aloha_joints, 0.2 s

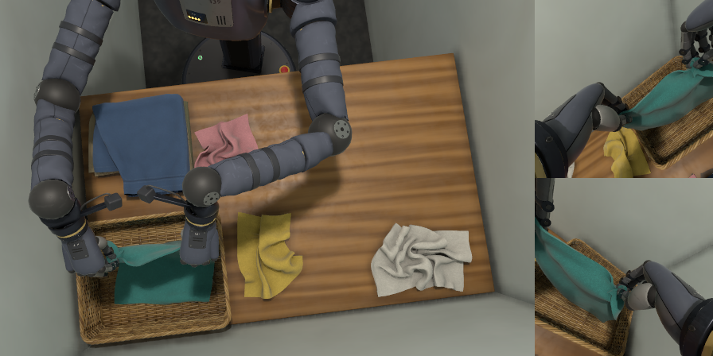R joints 79 16 -40 67 45 -83 12, 725 -118 281, 11 4 -99, 94 33 11, 0, tips 20 49 121, 24 61 127, 6 55 126, -12 48 121, -28 51 109. L joints 88 21 -63 82 49 -87 59, 676 64 293, 13 -12 -98, -99 -9 -12, 0, tips 16 -40 125, 22 -54 127, 4 -47 126, -13 -47 121, -28 -49 109. Torso joints 640. Base. Camera 579 216 1169, -9 -1 -100, -15 99 0
[1.539, 0.361, -1.104, 1.425, 0.852, -1.519, 1.029, 0.00, 0.016, -0.040, 0.125, 0.022, -0.054, 0.127, 0.004, -0.047, 0.126, -0.013, -0.047, 0.121, -0.028, -0.049, 0.109, 1.370, 0.282, -0.693, 1.162, 0.791, -1.452, 0.207, 0.00, 0.020, 0.049, 0.121, 0.024, 0.061, 0.127, 0.006, 0.055, 0.126, -0.012, 0.048, 0.121, -0.028, 0.051, 0.109, 0.640, 0.000, 0.000, 0.000]

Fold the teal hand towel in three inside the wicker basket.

[1.537, 0.353, -1.111, 1.408, 0.827, -1.493, 1.025, 0.00, 0.022, -0.087, 0.096, 0.018, -0.025, 0.111, 0.006, -0.034, 0.117, -0.013, -0.047, 0.121, -0.028, -0.049, 0.109, 1.372, 0.283, -0.692, 1.146, 0.785, -1.436, 0.201, 0.00, 0.021, 0.080, 0.100, 0.019, 0.031, 0.112, 0.005, 0.041, 0.119, -0.012, 0.049, 0.121, -0.028, 0.051, 0.109, 0.640, 0.000, 0.000, 0.000]
